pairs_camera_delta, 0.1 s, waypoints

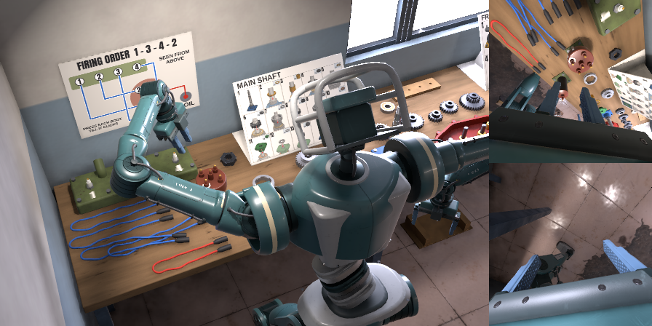R 621 206 1915, 4 71 70, 92 25 -30, 110. L -177 -56 1707, 31 64 70, 38 -76 53, 36. Base. Camera 2211, -3 -71 -70

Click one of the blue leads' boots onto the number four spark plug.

R: position x=+0 y=+0 z=+0 | L: position x=-49 y=-8 z=+14 rotation rx=-0.4 ry=-2.0 rz=-3.5 grip=-8 | base forward=+0 left=+0 turn_left=+0.0
